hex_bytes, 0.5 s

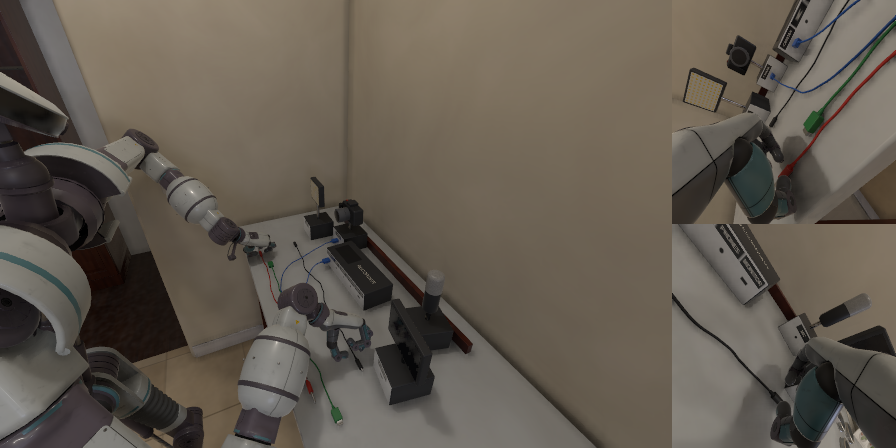R 48 770 553, 24 90 -36, 92 -9 39, 16, tips 24 33 134, 26 84 135, 8 54 93. L -340 795 1089, -12 88 46, -91 8 -40, 12, tips 24 -35 133, 26 -81 135, 9 -54 93. Base. Camera 805, 0 51 86, 100 1 0

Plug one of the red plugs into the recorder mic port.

800800800800800800DD880080080080080080080080080083280587F800800800E6F7FE7FB810800800800800800800800800800
